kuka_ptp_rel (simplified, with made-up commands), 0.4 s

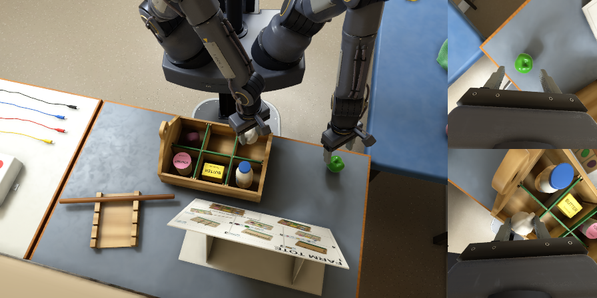R joints -46 50 -7 111 -23 29 27, 352 61 927, 8 5 -99, 57 -82 0, 47. L joints -9 36 -35 125 -27 5 42, 383 332 890, 18 13 -98, 57 -82 0, 75. Torso joints 590. Base. Camera 860 35 1892, -43 -5 -90, -5 100 -3

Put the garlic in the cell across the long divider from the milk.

R: PTP_REL {A1 -0.36, A2 2.53, A3 -0.33, A4 -0.98, A5 -0.10, A6 -1.49, A7 0.68}
R: GRIP(44.8)
